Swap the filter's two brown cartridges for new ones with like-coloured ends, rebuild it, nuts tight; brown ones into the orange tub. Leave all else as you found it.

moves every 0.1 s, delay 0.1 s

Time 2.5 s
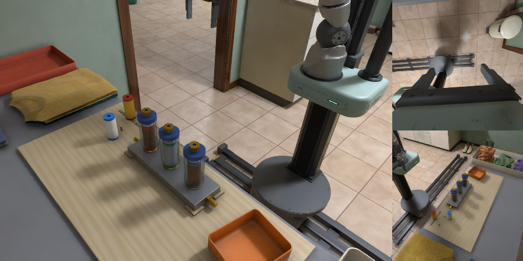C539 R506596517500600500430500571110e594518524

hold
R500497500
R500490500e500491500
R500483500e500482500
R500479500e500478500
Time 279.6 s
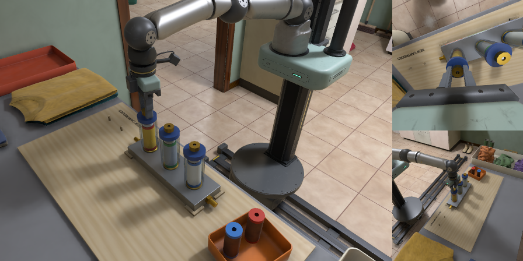C539 R468631427498600498536499407025e529575495

R500500500499551499500
R500500500498552498500
R500500500498552498500
R500500500498553499500
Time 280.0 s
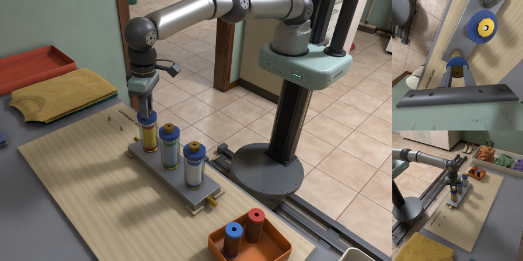C539 R468631427498600499460498409025e530576494

R500500500498553499500
R500500500498552499500
R500500500498552499500
R500500500498553499500
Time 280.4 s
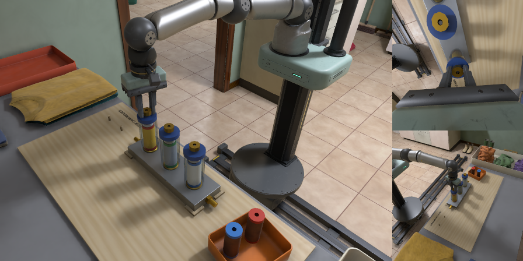C539 R468631427498600499406498465025e531575494

R500500500498553499500
R500500500499552499500e499498503
R500500500499552499500
R500500500498552499500
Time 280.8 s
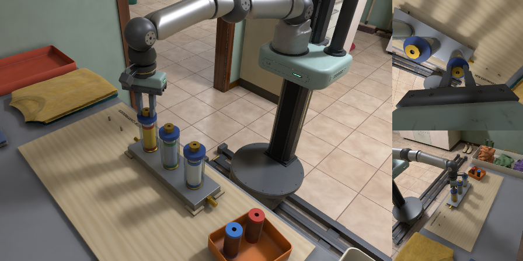C539 R468631427498600499409499542025e531574494

R500500500498552499500
R501500500498553499500
R501500500498553499500
R501500500498547499500
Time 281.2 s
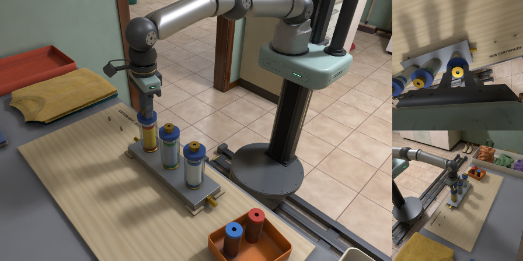C539 R468631427497600499467500594025e531572494

R501500500498539499500e500504499
R501500500498534499500
R501500500498533498500
R501500500498533498500
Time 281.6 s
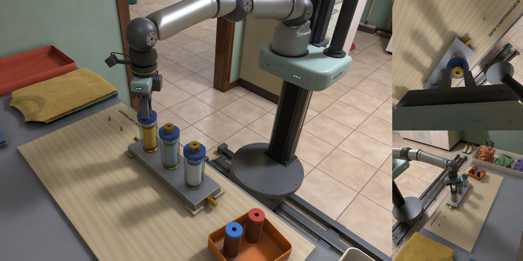C539 R468631427497600499521501598025e532574493

R501500500498532499500
R501500500498532499500
R500500500498533499500
R500500500498533499500
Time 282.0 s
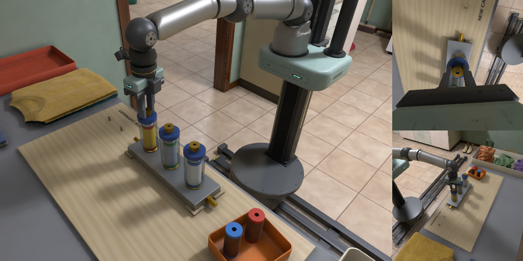C539 R468631427498600499564502577025e532574493

R500500500498533499500
R500500500499526500500
R500500500499513500500
hold
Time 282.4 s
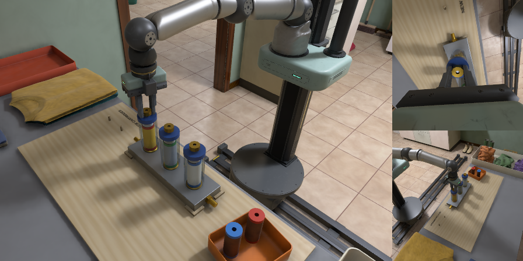C539 R468631427498600499586503551025e532574493

hold
R500500500500500500500
hold
hold
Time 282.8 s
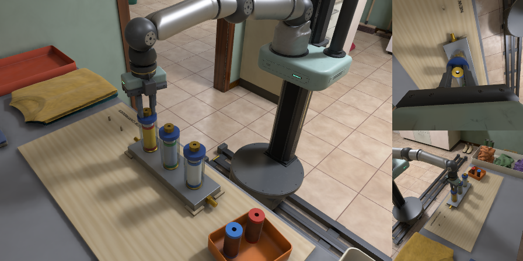C539 R468631427498600499586503551025e532575492

hold
R500500500500500500517
hold
hold
hold
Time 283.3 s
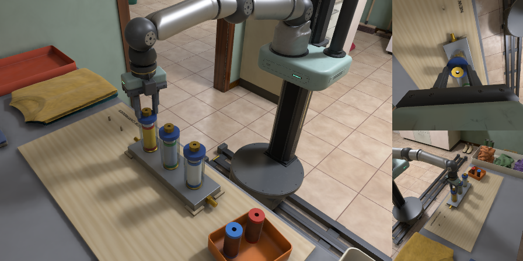C539 R468631427498600499586503550042e532575492

R500499500
R501490500499501500500
R502479500499501501540
R506470506500501500540
R512467511502500497536
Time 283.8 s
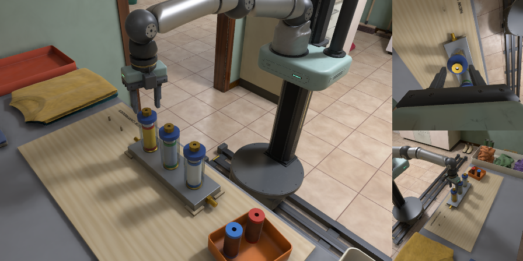C539 R469623428497600498587503549082e533568494

R517466517502500497500
R522469520
R523472522
R519477519
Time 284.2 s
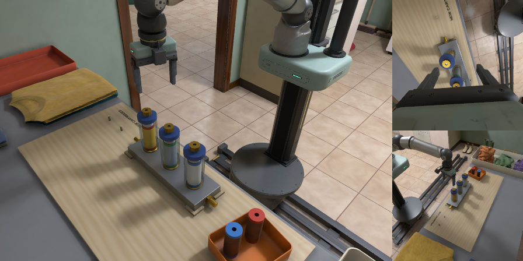C539 R478609436500600500587501549090e539546503

R511487511
R504495503
R500500500
hold
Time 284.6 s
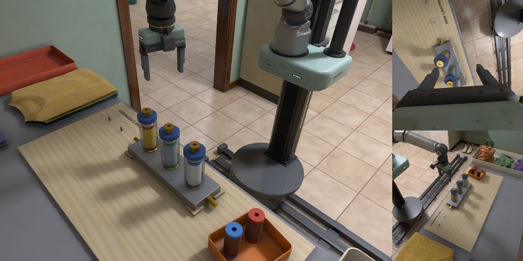C539 R480606439500600500587500549090e541540506

hold
hold
hold
hold
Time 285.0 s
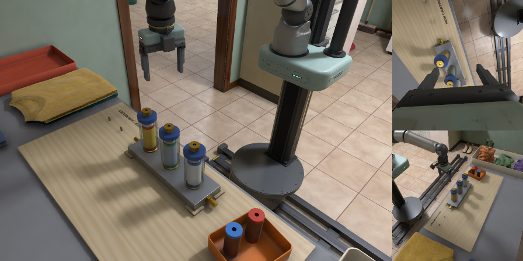C539 R480606439500600500587500549090e541541506

hold
hold
hold
hold
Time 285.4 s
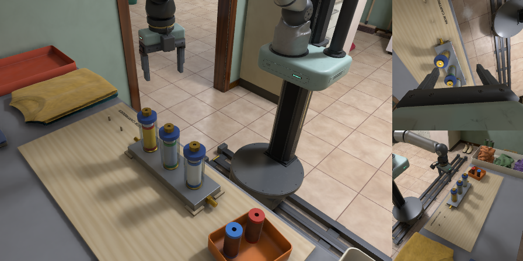C539 R480606439500600500587500549090e541541506

done
